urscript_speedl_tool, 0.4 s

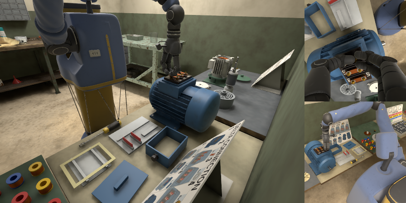R 97 270 734, 0 100 0, -37 0 93, 0, tips 0 -12 158, 15 7 158, -15 11 161. Camera 534, 1 51 86, 100 -2 0

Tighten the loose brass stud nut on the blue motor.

speedl(in_tool([-0.005, 0.014, 0.001, 0.00, -0.01, 1.76]), a=5)
rq_move(255)
set_thumb([0.000, 0.000, 0.000])
set_index([0.000, 0.000, 0.000])
set_middle([0.000, 0.000, 0.000])
